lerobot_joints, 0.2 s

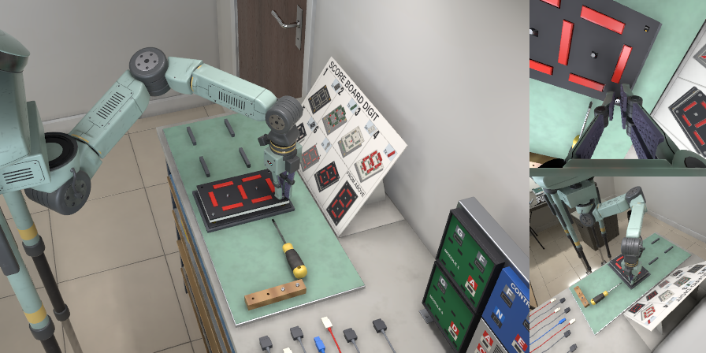R joints -41 112 94 93 68 85 -160, 757 -66 67, 0 0 -100, 94 33 0, 8. Torso joints 618. Base. Camera 333 -1082 1115, 26 69 -67, 94 -34 0
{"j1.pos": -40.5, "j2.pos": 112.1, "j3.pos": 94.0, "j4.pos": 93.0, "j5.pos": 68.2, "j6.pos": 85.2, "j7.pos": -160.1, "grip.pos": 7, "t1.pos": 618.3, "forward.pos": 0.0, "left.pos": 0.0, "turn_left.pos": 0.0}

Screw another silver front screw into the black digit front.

{"j1.pos": -40.5, "j2.pos": 110.9, "j3.pos": 93.0, "j4.pos": 92.7, "j5.pos": 69.3, "j6.pos": 86.3, "j7.pos": -148.1, "grip.pos": 0, "t1.pos": 618.3, "forward.pos": -0.1, "left.pos": -0.1, "turn_left.pos": 0.0}
